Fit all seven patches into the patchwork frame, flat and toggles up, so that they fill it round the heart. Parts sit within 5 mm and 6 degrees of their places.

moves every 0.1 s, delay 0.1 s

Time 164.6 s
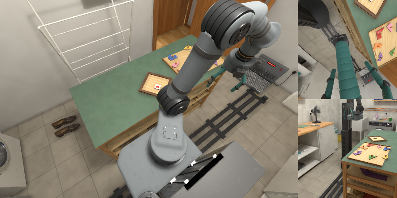C557 R598636363500599510427493568128e550542331

hold
B500498500
B500492500
B500485500
B500477500
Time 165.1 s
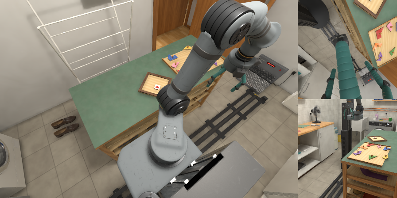C557 R598636363500599511427493568128e550542331

B500469500
B500461500
B500455500
B501450501
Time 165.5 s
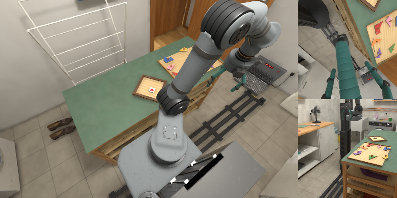C557 R598636363500599510427493568128e550542331

B501445501
B500440500
B500435500
B500432500
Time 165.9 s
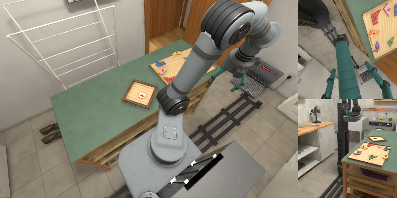C557 R598636363500599510427493568128e550542331

B500430501
B500429501
B500428501
B500428500
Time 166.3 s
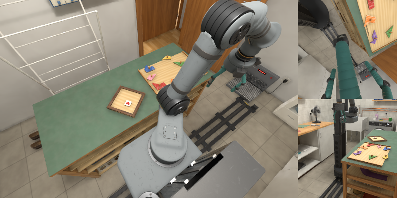C557 R598636363500599510427493568128e550542331

B500430500
B500432500
B500435500
B500437501
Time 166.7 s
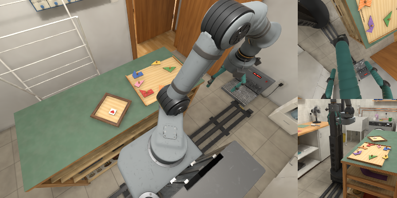C557 R598637363500599510427493568128e550542331

B500442501
B500448500
B500454500
B500459500
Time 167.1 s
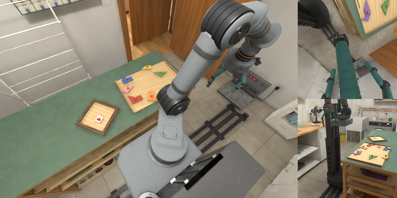C557 R598637363500599510427493568128e549542331

B500466500
B500474500
B500481500
B500489500
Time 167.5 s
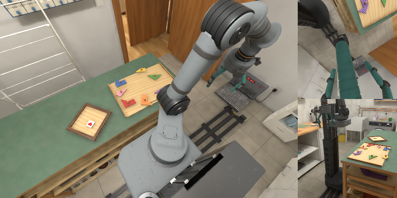C557 R598637363499599510427493568128e549542331

hold
hold
R495501501501499500460
R490505505502497501460
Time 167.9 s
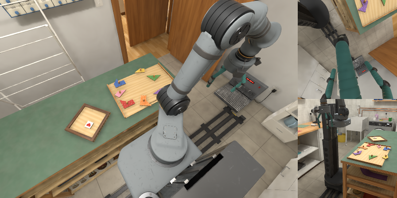C557 R598637363500599511426492567128e550542331

R479513512503494502460
R466520519506491502460
R456526524508489502460
R452529525509488502460
